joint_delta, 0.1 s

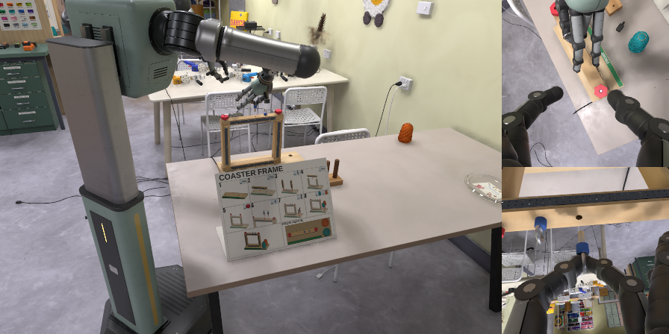R joints 68 57 -78 106 -52 -5 -11, 576 -162 1092, 31 49 -81, -80 59 6, 0, tips 0 -8 144, 23 84 143, 0 1 146, -23 78 145. L joints 127 14 -120 125 -39 -8 -148, 469 -66 1222, 34 -38 -86, -93 -29 -23, 48, tips 0 33 145, 23 -103 129, 0 -32 147, -23 -103 129. Torso joints 929. Base. Camera -698 -935 1594, 74 46 -49, 53 -85 1

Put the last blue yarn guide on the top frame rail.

R499502500501504499497501t500507497i500506496m500491495r500500500 L500501500500500500499500t500501500i500500501m500500500r500500500 B500500500
